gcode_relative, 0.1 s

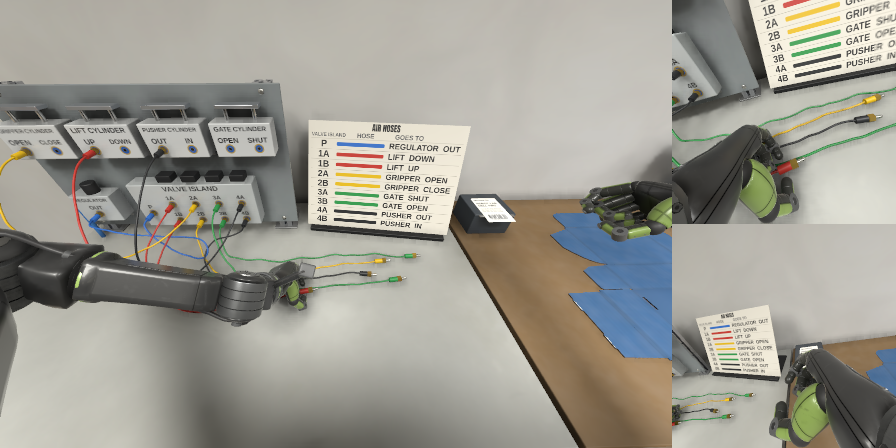R 412 -438 1086, 15 77 -62, 98 -18 1, 15, tips 17 25 106, 17 68 107, 6 43 74, -10 40 66, -21 39 59. L 437 68 847, 6 -38 -92, -99 -16 0, 15, tips 17 -26 106, 17 -68 108, 7 -44 74, -10 -41 66, -21 -40 59. Base. Camera 106 -3 1345, 76 -1 -65, -2 -100 0

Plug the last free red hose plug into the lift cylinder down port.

T1 G91 G1 X0.0 Y0.0 Z0.0 A0.0 B0.0 C0.0 S15.3
T2 G91 G1 X0.0 Y0.0 Z0.0 A0.0 B0.0 C0.0 S10.2
T2 M100 (thumb) 1.2 -4.5 0.1
T2 M100 (index) 1.0 4.0 0.0
